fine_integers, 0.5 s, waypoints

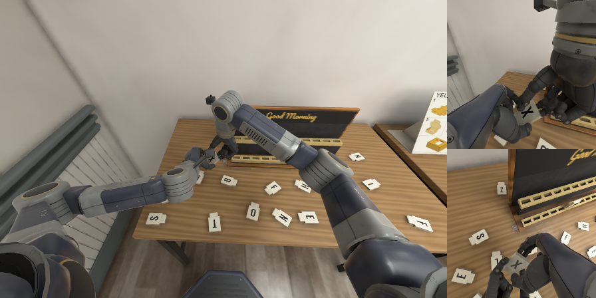R 517 59 955, -22 55 -81, 50 -64 -58, 42, tips 15 19 124, 23 75 125, 6 75 125, -10 40 66, -21 39 60. L 507 77 937, 43 -48 -76, -83 -53 -14, 23, tips 15 -21 124, 16 -73 125, 6 -45 63, -10 -43 56, -22 -42 51. Base. Camera 114 5 1417, 69 3 -72, 4 -100 0
51681,5867,95463,-23912,-7575,631,4163,1514,1874,12396,2347,7540,12533,627,7536,12534,-975,4015,6622,-2144,3927,5981,50708,7713,93744,23961,-13871,9619,2255,1515,-2116,12401,1563,-7252,12519,619,-4489,6262,-973,-4319,5579,-2211,-4189,5107,0,0,0

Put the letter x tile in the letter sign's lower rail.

51692,5827,95468,-23915,-7583,623,1034,1778,4328,12220,2147,6640,12533,427,6736,12535,-976,4015,6626,-2131,3951,5930,50703,7717,93727,23958,-13878,9603,730,1625,-3724,12061,1737,-5578,12152,619,-4491,6255,-984,-4254,5596,-2165,-4151,5112,7,5,1
